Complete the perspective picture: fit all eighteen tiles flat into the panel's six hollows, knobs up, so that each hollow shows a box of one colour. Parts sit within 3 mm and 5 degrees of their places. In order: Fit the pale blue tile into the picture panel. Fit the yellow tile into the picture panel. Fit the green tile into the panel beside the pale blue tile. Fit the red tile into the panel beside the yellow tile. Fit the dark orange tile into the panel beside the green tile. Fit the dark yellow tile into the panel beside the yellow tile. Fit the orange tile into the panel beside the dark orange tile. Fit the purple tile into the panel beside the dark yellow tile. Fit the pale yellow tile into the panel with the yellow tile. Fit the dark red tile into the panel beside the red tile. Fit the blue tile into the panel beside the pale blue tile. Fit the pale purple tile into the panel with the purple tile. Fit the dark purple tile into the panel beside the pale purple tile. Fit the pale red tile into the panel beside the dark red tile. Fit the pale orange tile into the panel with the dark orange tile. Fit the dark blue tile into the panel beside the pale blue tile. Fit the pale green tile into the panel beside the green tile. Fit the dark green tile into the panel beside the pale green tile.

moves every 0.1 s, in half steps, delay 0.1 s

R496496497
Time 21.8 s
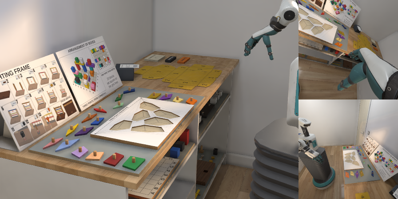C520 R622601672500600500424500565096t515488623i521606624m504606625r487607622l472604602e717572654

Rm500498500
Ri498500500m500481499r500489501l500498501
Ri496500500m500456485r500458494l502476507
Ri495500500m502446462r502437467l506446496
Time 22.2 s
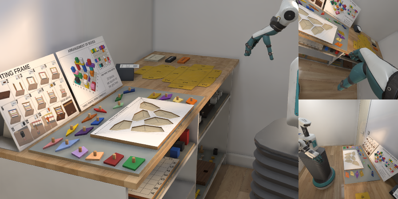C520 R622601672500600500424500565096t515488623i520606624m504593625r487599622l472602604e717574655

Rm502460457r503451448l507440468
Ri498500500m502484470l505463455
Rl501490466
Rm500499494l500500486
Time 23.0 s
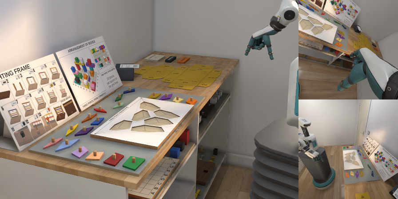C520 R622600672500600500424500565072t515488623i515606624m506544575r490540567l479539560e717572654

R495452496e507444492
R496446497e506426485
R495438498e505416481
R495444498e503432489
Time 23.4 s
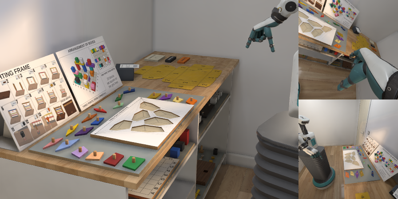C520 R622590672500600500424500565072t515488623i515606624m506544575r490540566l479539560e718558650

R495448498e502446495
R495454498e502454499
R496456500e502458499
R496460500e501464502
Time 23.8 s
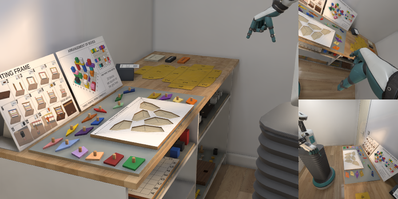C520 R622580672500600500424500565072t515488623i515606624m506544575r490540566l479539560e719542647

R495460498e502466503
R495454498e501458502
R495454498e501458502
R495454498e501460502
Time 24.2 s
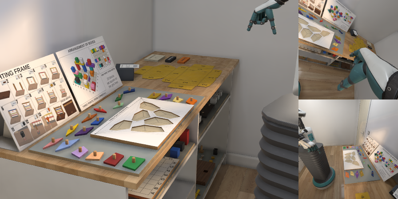C520 R622572672500600500424500565072t515488623i515606624m506544575r490540566l479539560e719532647

R495460498e501470506
R496468500e502482512
R495482498e502498512
hold
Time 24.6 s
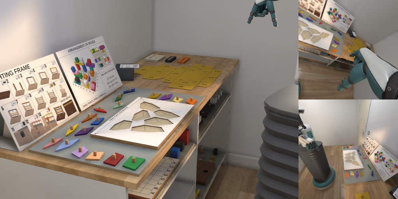C520 R622564672500600500424500565072t515488623i515606624m506544575r490540566l479539560e719522646

R496500497
hold
hold
hold
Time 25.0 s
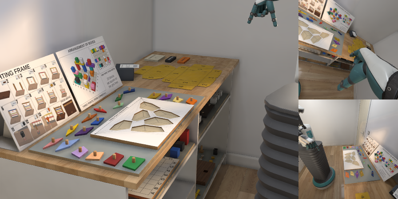C520 R622565672500600500424500565072t515488623i515606624m506544575r490540566l479539560e719523647

E490504
E465513
E431525
E399537
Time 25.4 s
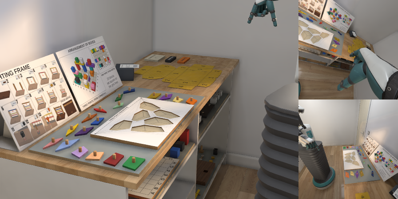C520 R622565672500600500424500565072t515488623i515606624m506544575r490540566l479539560e719523647

E378544
E375546
E390540
E421529
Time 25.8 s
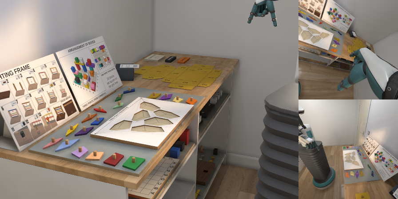C520 R622565672500600500424500565072t515488623i515606624m506544575r490540566l479539560e719523647

hold
hold
hold
hold
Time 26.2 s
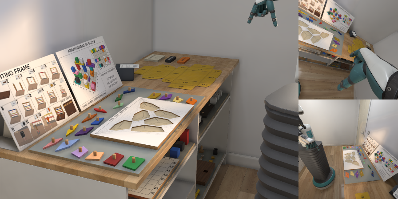C520 R622565672500600500424500565072t515488623i515606624m506544575r490540566l479539560e719522647

hold
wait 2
B501502502
B505508509
B511517519
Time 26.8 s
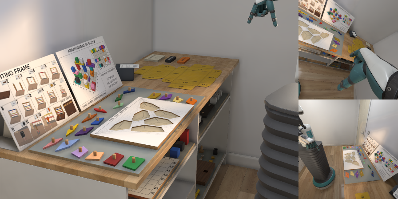C520 R622565672500600500423500564072t515488623i515606624m506544575r490540566l479539560e718522647

B517526529
B522534538
B526542547
B530549554
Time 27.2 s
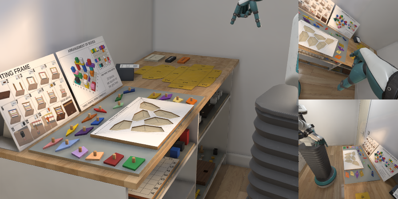C520 R598565665500600500418500557072t515488623i515606624m506544575r490540566l479539560e700520648

R490494498 B533554559
B535557563
B535559565
B535560566
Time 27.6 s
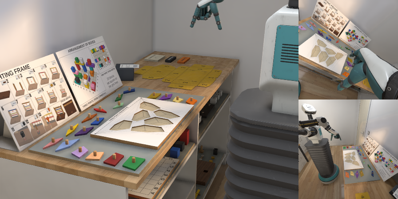C520 R553565647500600500409500542072t515488623i515606624m506544575r490540566l479539560e659520649

B535560565
B534558564
B532554560
B529548554
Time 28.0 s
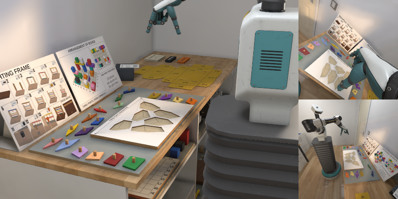C520 R510565619500600500403500524072t515488623i515606624m506544575r490540566l479539560e613521640

B526541546
B522534539
B516525528
B511517519
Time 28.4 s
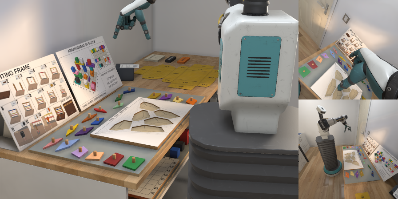C520 R483564595500600500401500511072t515488623i515606624m506544575r490540566l479539560e581523630

B505508509
hold
hold
hold
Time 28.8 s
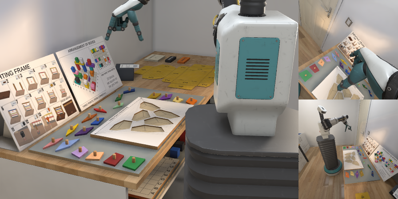C520 R480564590500600500400500509072t515488623i515606624m506544575r490540566l479539560e573524626

hold
hold
R495496491
hold
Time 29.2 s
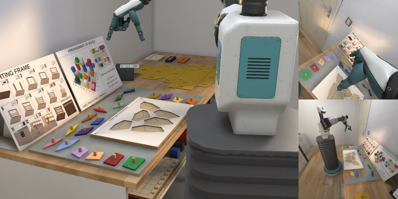C520 R480565590500600500400500509072t515488623i515606624m506544575r490540566l479539560e574521625

hold
hold
hold
R497496492
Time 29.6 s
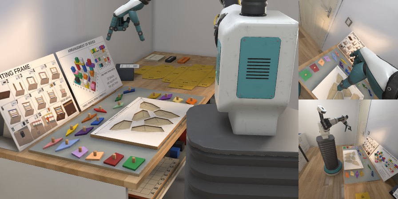C520 R480565591500600500400500509072t515488623i515606624m506544575r490540566l479539560e574522626

R496498488496502501500
R495498484490504500500
R492496481484506502500
R491496479480508500500
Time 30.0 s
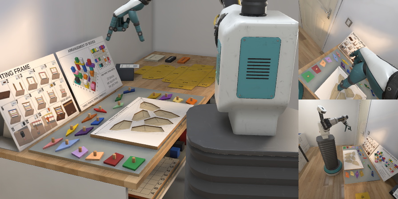C520 R480565589500600495401500511072t515488623i515606624m506544575r490540566l479539560e574523626

R489494473476510501500
R488494469470512501500
R484490464466512502500
R485488461460514501500
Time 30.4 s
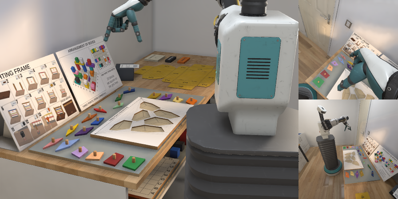C520 R478564583498597476402502518072t515488623i515606624m506544575r490540566l479539560e573525627

R483484460456518499500
R482482458452518497500
R479478458448520498500
R479472458442522494500
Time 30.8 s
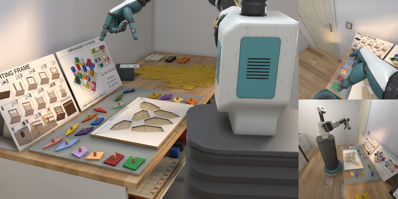C520 R475561574494585447405510528072t515488623i515606624m506544575r490540566l479539560e571530629

R479466460438524493500
R476462463435524488500
R474458467430526486500
R473454475425526482500
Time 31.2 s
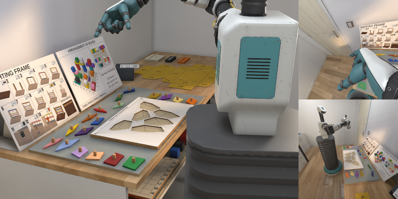C520 R471553566487554417412531535072t515488623i515606624m506544575r490540566l479539560e568539631

R472450481420526479500
R470450491417524476500
R467450500415524470500
R466450509410524466500
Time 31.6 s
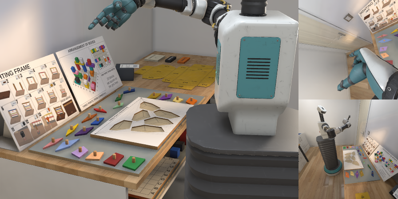C520 R465542563474504403425562523072t515488623i515606624m506544575r490540566l479539560e566549632

R465454520408522463500
R463458531405520463500
R459468542404516459500
R458476551399514455500
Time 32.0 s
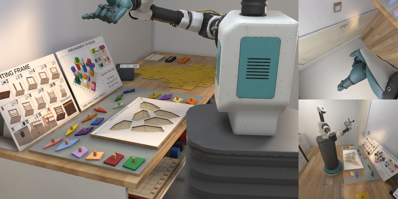C520 R458531569455454424446582483072t515488623i515606624m506544575r490540566l479539560e563562631

R456488557396510452500
R457500562395508450500
R458514566392504450500
R458528569389500450500
